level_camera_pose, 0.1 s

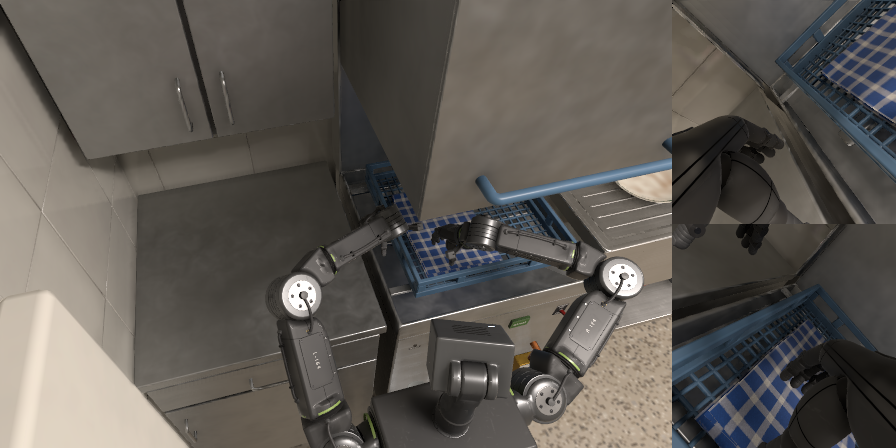R 277 1026 771, 0 100 0, -42 0 91, 67, tips 13 0 105, 18 78 106, 3 80 105, -10 80 102, -24 81 89. L 99 997 795, 0 100 0, 25 0 -97, 81, tips 13 10 103, 18 -89 104, 3 -90 105, -11 -90 102, -24 -88 86. Camera 1188, -1 76 65, 100 1 0
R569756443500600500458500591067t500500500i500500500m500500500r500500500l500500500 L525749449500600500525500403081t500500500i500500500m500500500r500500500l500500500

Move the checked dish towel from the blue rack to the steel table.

R567760444500600500458500591048t500511500i500490500m500488500r500488500l501493502
